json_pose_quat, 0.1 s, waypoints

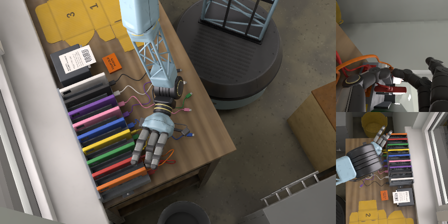R 863 -41 831, 99 16 -6, 7 -6 100, 3, tips 0 -16 160, 30 96 175, 0 10 162, -30 96 176. Camera 1074 108 2052, -31 -13 -94, -38 92 0
{"arm": {"position": [0.863, -0.041, 0.831], "rotation": [0.426, 0.489, 0.537, 0.539], "gripper": 0.003, "thumb": [0.000, -0.016, 0.160], "index": [0.030, 0.096, 0.175], "middle": [0.000, 0.010, 0.162], "ring": [-0.030, 0.096, 0.176]}}

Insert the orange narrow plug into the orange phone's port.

{"arm": {"position": [0.865, -0.040, 0.832], "rotation": [0.431, 0.477, 0.540, 0.543], "thumb": [0.000, -0.019, 0.159], "index": [0.030, 0.120, 0.161], "middle": [0.000, 0.016, 0.160], "ring": [-0.030, 0.122, 0.160]}}
